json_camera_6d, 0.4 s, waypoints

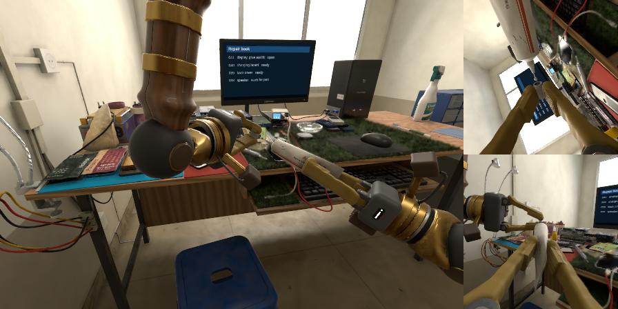R 143 22 351, -73 -49 47, 58 -11 80, 10. L 39 -41 407, 57 -16 80, -32 86 40, 8. Camera 1033, -1 -92 -40
{"right": {"position": [0.143, 0.022, 0.351], "rotation": [0.346, -0.863, -0.368, 0.584, -0.110, 0.804], "gripper": 0.010}, "left": {"position": [0.039, -0.041, 0.407], "rotation": [0.753, 0.488, -0.441, -0.320, 0.858, 0.403], "gripper": 0.008}}

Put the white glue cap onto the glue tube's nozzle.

{"right": {"position": [0.143, 0.022, 0.351], "rotation": [0.346, -0.863, -0.369, 0.584, -0.110, 0.804], "gripper": 0.008}, "left": {"position": [0.054, -0.031, 0.397], "rotation": [0.753, 0.488, -0.441, -0.320, 0.858, 0.403], "gripper": 0.005}}
